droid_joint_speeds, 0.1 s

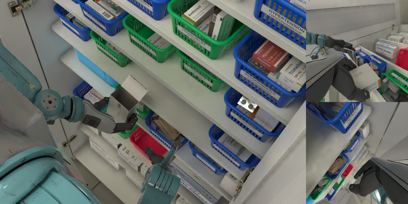R joints -6 14 -25 81 24 -40 109, 347 -101 998, 30 83 -46, 25 -54 -80, 10, tips 15 30 124, 15 64 126, 7 44 74. L joints 31 24 -100 82 -51 -38 27, 370 39 1041, 87 9 -49, -1 99 17, 63, tips 16 -6 124, 20 -84 125, 4 -85 126. Torso joints 686. Camera 19 -347 1956, 40 32 -86, 67 -74 4

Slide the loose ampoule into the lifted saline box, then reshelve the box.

[0.01, 0.00, 0.00, -0.01, 0.01, 0.00, 0.00, 0.90, 0.000, 0.000, 0.000, 0.000, 0.000, 0.000, 0.000, 0.000, 0.000, 0.02, 0.10, 0.14, -0.14, -0.73, 0.24, 0.84, 0.50, 0.000, 0.000, 0.000, 0.000, 0.000, 0.000, 0.000, 0.000, 0.000, 0.000]
